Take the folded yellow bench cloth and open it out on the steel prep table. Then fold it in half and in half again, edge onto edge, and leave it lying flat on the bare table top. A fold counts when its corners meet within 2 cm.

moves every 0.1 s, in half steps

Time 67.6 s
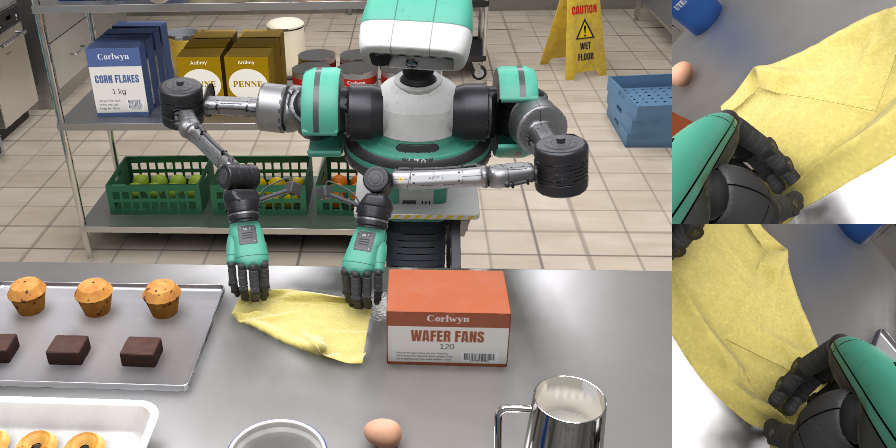C529 R456716575500600501517501402008t515534625i521557625m504557625r487557622l472558610e410656671 L503716566499600502530499595002t515462625i521446626m504445625r487444622l472443610e597660584

Rt500505500i500495500m500495500r500495500l500494500 Lt500494500i500506499m500505500r500505500l500506499
Rt500505500i500495500m500495500r500495500l500494500 Lt500493499i500506498m500505500r500505500l500506499
Rt500505500i500495500m500495500r500494500l500495500 Lt500494500i500504499m500506500r500505500
Rt500506500i500495499m500494500r500494500 Lt500495498m500501499r500505500
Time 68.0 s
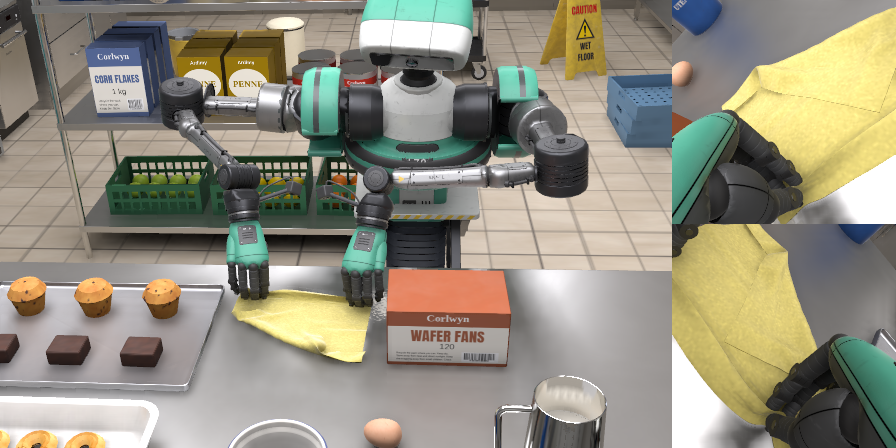C529 R456716575500600501517501402000t515538625i522553626m504552626r487551622l472551610e410656671 L503716566499600502530498595000t515461626i522447626m503449626r487450622l472450609e596660584

Rt500507499i500494498 L502510500t500490497i499507498m501502499
Rt500505498i499496499m500498499 Lt500483495i498512496m501506498
Rt500510497i499493498m500497498 Lt501481495i498512496m501507498
Rt501515495i498491497m500496498
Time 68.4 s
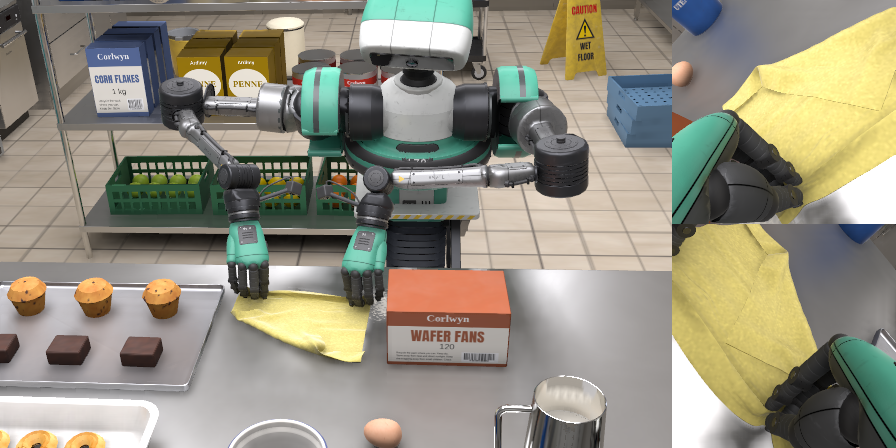C529 R456716575499600501517501402000t515539625i522552626m504550626r487547622l472549610e410657671 L504716566499600502530498595000t515460626i521447626m504450626r487453622l472451609e597659584

Rt501516495i499490497m500496498 Lt501482494
hold
Rm501496498
hold
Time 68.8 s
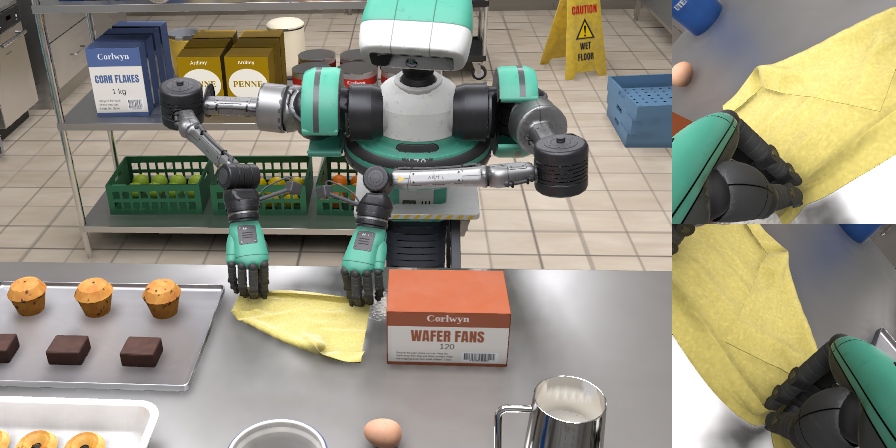C529 R456716575500600502517502402000t516540625i522552626m504550626r487547622l472549610e410656671 L503716566500600502530499595000t515460626i521447626m504450626r487453622l472451609e596659584

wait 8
R498508500 L502508500
R498496499 L501496498
R499482494 L501482494
R499458486 L499458488
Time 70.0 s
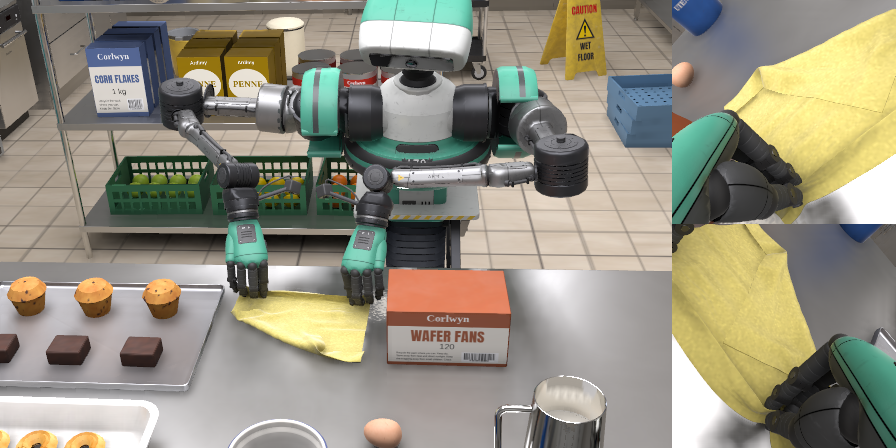C529 R456714575500600502517502402000t516540625i523552626m504550626r487547622l472549610e410657671 L503714566500600502530498595000t515460626i521447626m504450626r487453622l472451609e597659584

R498444484 L501444485
R500460490 L500460490
hold
hold
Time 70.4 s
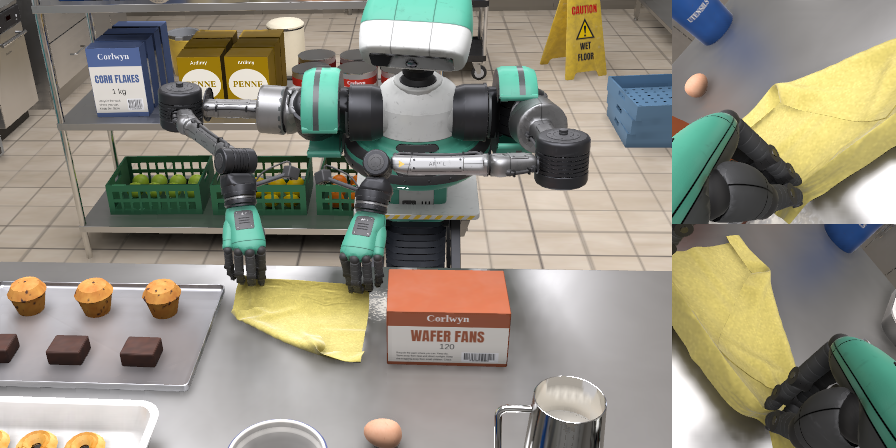C529 R456706573500600502517502402000t516540625i523552626m504550626r487547622l472549610e410657669 L503707564500600502530498595000t515460626i521447626m504450626r487453622l472451609e597656584

hold
hold
R500500502
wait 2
R497484486498498500500 L498482490498498500500e494486501
R493464473496496499500 L495460481496494501500e490478502
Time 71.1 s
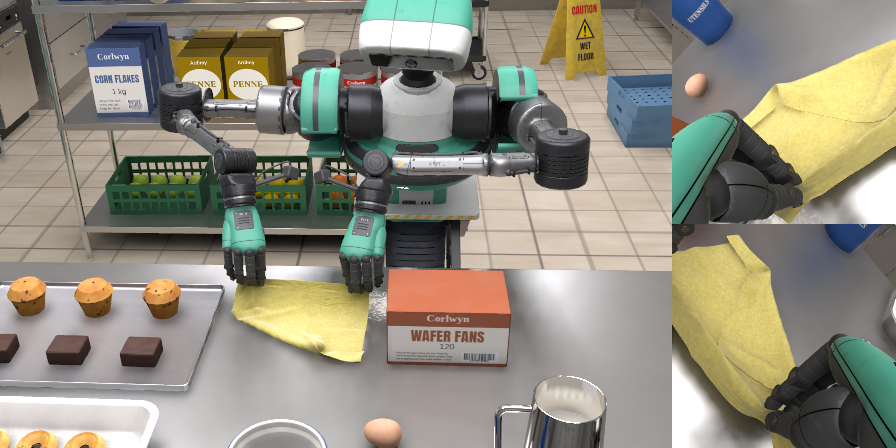C529 R456706572500600502518502402000t516540625i523552626m504550626r487547622l472549610e410658669 L503705563500600502529498596000t515460626i521447626m504450626r487453622l472451609e596655584

R488444460493492498500 L491440471492492502500e486470503
R486434452491490498500 L489430464490490500500e483466504
R488430443491492498500 L489426455488490501500e479466505
R489432437489492499500 L490428449488490503500e483470506
